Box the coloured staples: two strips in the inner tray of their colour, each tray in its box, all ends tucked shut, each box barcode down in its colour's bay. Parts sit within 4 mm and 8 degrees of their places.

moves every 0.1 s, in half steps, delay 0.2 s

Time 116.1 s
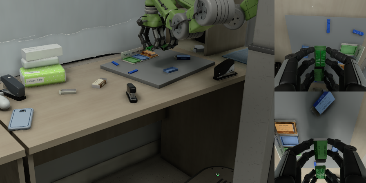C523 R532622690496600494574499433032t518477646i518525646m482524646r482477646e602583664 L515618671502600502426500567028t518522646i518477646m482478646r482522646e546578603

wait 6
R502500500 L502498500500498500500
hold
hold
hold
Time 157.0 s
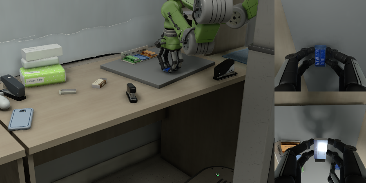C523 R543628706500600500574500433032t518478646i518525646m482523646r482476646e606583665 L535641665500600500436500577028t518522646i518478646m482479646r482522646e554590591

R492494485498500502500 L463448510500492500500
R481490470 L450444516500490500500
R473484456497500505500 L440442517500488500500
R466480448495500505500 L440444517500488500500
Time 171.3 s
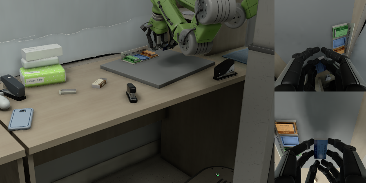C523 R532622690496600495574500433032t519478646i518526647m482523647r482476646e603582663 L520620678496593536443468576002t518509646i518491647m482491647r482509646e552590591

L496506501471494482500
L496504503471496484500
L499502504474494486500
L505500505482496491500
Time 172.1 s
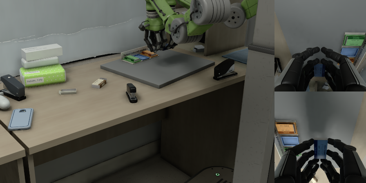C523 R532622690496600495574500433032t519478646i518526647m482523647r482476646e603582663 L520623678510599509430501571002t518509646i518491647m482491647r482509646e545583605

L490494489
L483488480
L478484477498500502500
L485488484
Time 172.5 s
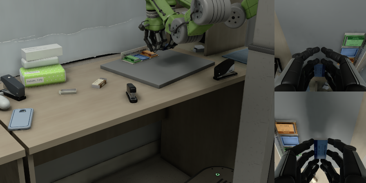C523 R532622690495600495574500433032t519478646i518526647m482523647r482476646e603582663 L520622677510599510430500571002t518509646i518491647m482491647r482509646e545583605

hold
hold
hold
R494500503500490500500 L495498491498500502500
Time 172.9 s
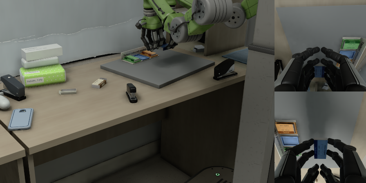C523 R532622690496600495574500433032t519478646i518526647m482523647r482476646e603582663 L517620674509599509430500571002t518509646i518491647m482491647r482509646e545582604

R487502508500478500500 L485498480
R478506513502460500500 L472498464498500502500
R467508521502444500500i500487496m500487496r500513496 L460500451497500505500
R457510527502428500500 L451500441495500505500
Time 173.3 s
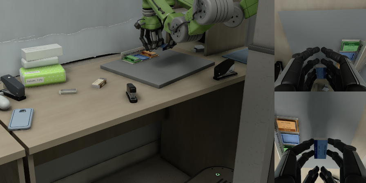C523 R530623691496600495581500441032t519478646i518526647m482523647r482476646e601581664 L514620672508599508430500571002t518509646i518491647m482491647r482509646e545582603

R452512531504420499500 L446500437495500505500
R450514534506414501500 L446498437495500505500
R448512534504414501500 L450498439493500507500
R450512532504414501500 L455500442493500507500
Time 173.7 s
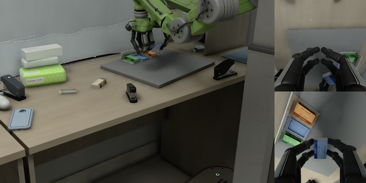C523 R521626697501600495600499491032t519478646i518525647m482523647r482476646e591577669 L503620659505600505430500571002t518509646i518491647m482491647r482509646e544581598

R450512532505416503500 L455500446495500505500
R456512529505422505500 L460498451495500505500
R461508526503434506500 L467498458
R474506518503454504500 L477500471496500503500
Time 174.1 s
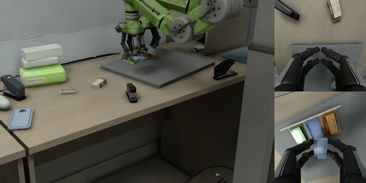C523 R510629705502600498586499551032t519478646i518525647m482523647r482476646e580572674 L493620647502600502429500571002t518509646i518491647m482491647r482509646e544579594

R485502510502472502500 L487500482
R495500505502486502500 L495498491498500502500
R500498502500494502500
R502500500500498502500
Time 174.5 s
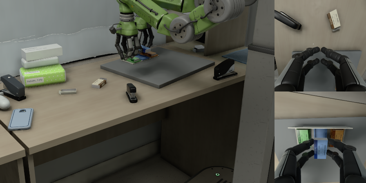C523 R505630708501600500567499574032t519478646i518525647m482523647r482476646e575569676 L488620642500600500429500571002t518509646i518491647m482491647r482509646e544579593

hold
hold
R502498500
hold
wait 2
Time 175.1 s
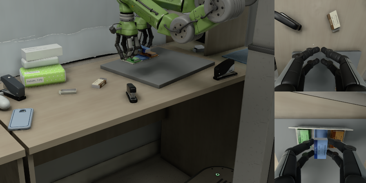C523 R504630708500600500566500575032t519478646i518525647m482523647r482476646e575569676 L488620642500600500430500571002t518509646i518491647m482491647r482509646e544579592

hold
L504498499
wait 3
R500502502
R497508505
R493516507
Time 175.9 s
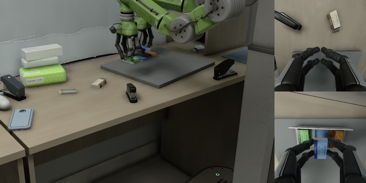C523 R504630708500600500566500575032t519478646i518525647m482523647r482476646e575569676 L489620642500600500430500571002t518509646i518491647m482491647r482509646e544579592

R489524510
R491526509500502502500
R495522507
R499520504
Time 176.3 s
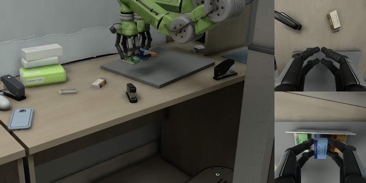C523 R502634710501600500566499575032t519478646i518525647m482523647r482476646e573569677 L489620642500600500430500571002t518509646i518491647m482491647r482509646e544579592

R500516502
R502512500
R502506500
hold
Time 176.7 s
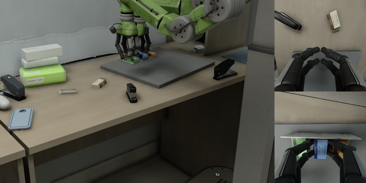C523 R501639711500600500566500575032t519478646i518525647m482523647r482476646e572569678 L489620642500600500430500571002t518509646i518491647m482491647r482509646e544579592

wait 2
Rt500505498i500494498m500493498r500506498
Rt500501500i500499500m500499500r500501500
Rt500499500i500501500m500501500r500499500
Rt500498500i500501500m500502500r500499500
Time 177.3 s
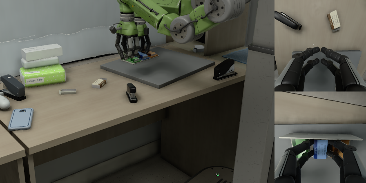C523 R501639711500600500566500575032t519478646i518526647m482524647r482475646e572570678 L489620642500600500430500571002t518509646i518491647m482491647r482509646e544579592

Rt500498500i500502500m500502500r500499500
Rt500498500i500502500m500503500r500498500
Rt500495500i500504500m500504500r500496500
Ri500502500
Rr500498500
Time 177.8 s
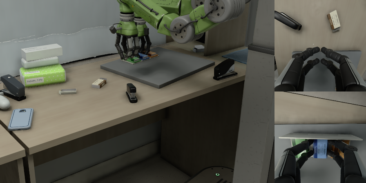C523 R502639711500600500566500575039t519474646i518529647m482527647r482473646e572570678 L489620642500600500430500571002t518509646i518491647m482491647r482509646e544579592

hold
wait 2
R504494497
R508488497
R518476495500504500500
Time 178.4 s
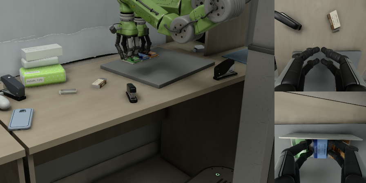C523 R502639711500600500567500575044t519470646i518530647m482530647r482470646e572570678 L489620642500600500430500571002t518509646i518491647m482491647r482509646e544579592

R533462491500508500500
R553456486500512500500
R572456481500516498500
R587462475500520498500
